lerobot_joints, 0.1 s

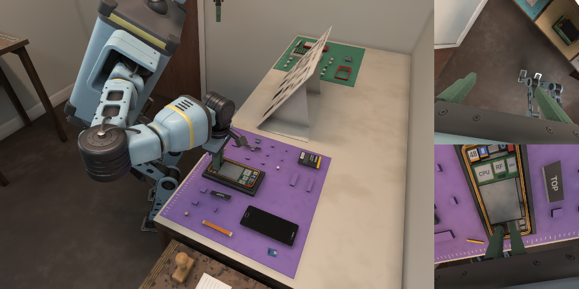R joints 86 91 -58 136 -93 86 -108, 339 -390 34, 0 0 -100, -46 -89 0, 13. L joints 48 103 7 123 113 -102 35, 346 429 208, 0 0 -100, 0 -100 0, 110. Torso joints 331. Base. Camera 332 -1022 689, 0 74 -68, 100 0 0
{"right_j1.pos": 86.2, "right_j2.pos": 91.4, "right_j3.pos": -58.3, "right_j4.pos": 136.1, "right_j5.pos": -92.7, "right_j6.pos": 86.3, "right_j7.pos": -107.8, "right_grip.pos": 12, "left_j1.pos": 48.3, "left_j2.pos": 102.9, "left_j3.pos": 6.6, "left_j4.pos": 123.2, "left_j5.pos": 113.4, "left_j6.pos": -101.6, "left_j7.pos": 34.6, "left_grip.pos": 100, "t1.pos": 330.7, "forward.pos": 0.0, "left.pos": 0.0, "turn_left.pos": 0.0}

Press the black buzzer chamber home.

{"right_j1.pos": 84.9, "right_j2.pos": 91.3, "right_j3.pos": -59.4, "right_j4.pos": 135.7, "right_j5.pos": -94.3, "right_j6.pos": 84.6, "right_j7.pos": -107.9, "right_grip.pos": 12, "left_j1.pos": 47.4, "left_j2.pos": 103.4, "left_j3.pos": 7.1, "left_j4.pos": 123.2, "left_j5.pos": 113.6, "left_j6.pos": -101.1, "left_j7.pos": 34.6, "left_grip.pos": 100, "t1.pos": 330.7, "forward.pos": 0.0, "left.pos": 0.0, "turn_left.pos": 0.0}
